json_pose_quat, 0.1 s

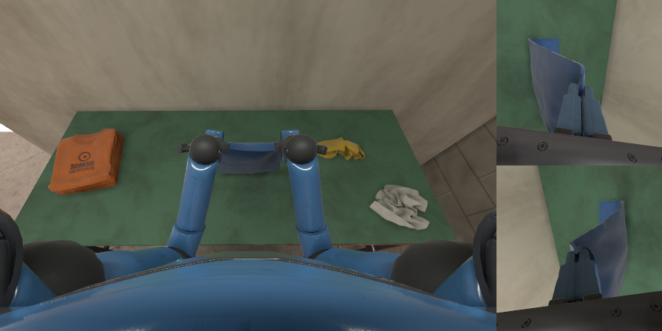R 514 -127 1171, 63 1 -78, -78 -7 -63, 3. L 513 105 1172, 63 0 -78, 77 -13 63, 6. Base. Head 0 60. Camera 97 0 1749, 50 0 -87, 0 -100 0
{"right": {"position": [0.514, -0.127, 1.171], "rotation": [0.229, -0.691, 0.642, -0.242], "gripper": 0.003}, "left": {"position": [0.513, 0.105, 1.172], "rotation": [0.219, 0.709, 0.621, 0.254], "gripper": 0.006}, "base": [0.000, 0.000, 0.000], "head": [-0.001, 1.051]}

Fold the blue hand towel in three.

{"right": {"position": [0.490, -0.128, 1.152], "rotation": [0.212, -0.697, 0.648, -0.223], "gripper": 0.000}, "left": {"position": [0.488, 0.105, 1.152], "rotation": [0.202, 0.715, 0.626, 0.235], "gripper": 0.007}}
